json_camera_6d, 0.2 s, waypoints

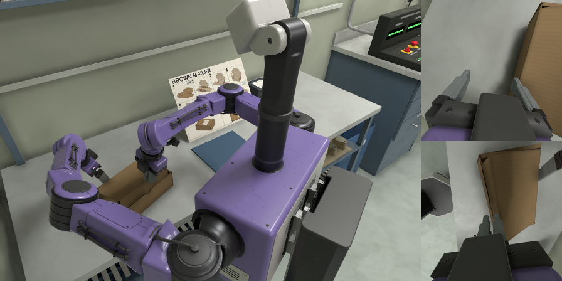R -204 126 1006, -18 69 70, -77 -54 33, 10. L -428 118 1106, 3 45 89, 83 49 -28, 94. Base. Camera 856, -1 -79 -61
{"right": {"position": [-0.204, 0.126, 1.006], "rotation": [-0.606, 0.485, -0.631, -0.774, -0.543, 0.326], "gripper": 0.010}, "left": {"position": [-0.428, 0.118, 1.106], "rotation": [0.559, -0.748, 0.357, 0.828, 0.487, -0.277], "gripper": 0.094}, "base": [0.000, 0.000, 0.000]}

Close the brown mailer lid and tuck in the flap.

{"right": {"position": [-0.228, 0.112, 1.018], "rotation": [-0.606, 0.486, -0.630, -0.781, -0.516, 0.353], "gripper": 0.010}, "left": {"position": [-0.429, 0.119, 1.106], "rotation": [0.558, -0.749, 0.357, 0.829, 0.486, -0.276], "gripper": 0.094}, "base": [0.000, 0.000, 0.000]}
